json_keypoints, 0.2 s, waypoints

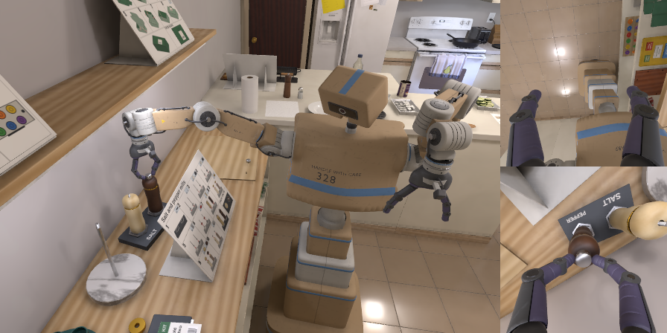R 210 -744 215, 0 0 -100, 83 -56 0, 24, tips 0 -21 145, 0 20 146. L 378 157 342, 0 0 -100, 0 -100 0, 126, tips 0 75 146, 0 -74 147. Base. Camera 1065 -162 902, -81 -17 -56, -21 98 1
{"right": {"points": [210.3, -744.9, 334.9, 192.2, -731.8, 214.9, 228.8, -756.7, 214.8], "thumb": [0.0, -20.9, 145.3], "index": [0.0, 19.9, 146.0]}, "left": {"points": [378.0, 156.3, 462.4, 377.7, 83.5, 342.3, 377.7, 229.6, 342.6], "thumb": [0.0, 74.5, 146.0], "index": [0.0, -74.1, 146.5]}, "base": [0.0, 0.0, 0.000]}

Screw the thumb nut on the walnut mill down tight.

{"right": {"points": [210.4, -743.5, 351.1, 187.6, -727.1, 231.1, 233.7, -758.7, 231.1], "thumb": [0.0, -26.7, 145.3], "index": [0.0, 26.0, 146.1]}, "left": {"points": [378.0, 156.2, 462.6, 377.7, 83.4, 342.4, 377.7, 229.5, 342.7]}}
